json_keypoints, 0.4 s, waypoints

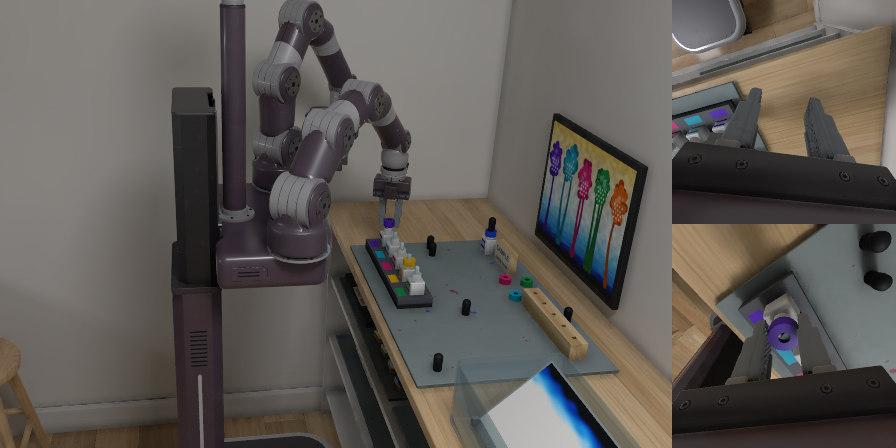R 363 211 101, 0 1 -100, 93 -37 0, 30. L 256 387 204, 0 0 -100, 45 89 0, 46. Base. Camera -152 -1610 898, 18 90 -40, 98 -18 4
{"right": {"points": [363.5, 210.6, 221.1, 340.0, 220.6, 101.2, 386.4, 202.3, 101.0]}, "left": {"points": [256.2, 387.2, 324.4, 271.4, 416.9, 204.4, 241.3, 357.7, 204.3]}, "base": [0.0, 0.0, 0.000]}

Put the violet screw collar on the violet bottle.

{"right": {"points": [363.6, 210.5, 217.2, 353.9, 214.9, 97.2, 372.5, 207.5, 97.1]}, "left": {"points": [256.2, 387.2, 324.2, 271.3, 417.0, 204.3, 241.3, 357.8, 204.2]}}
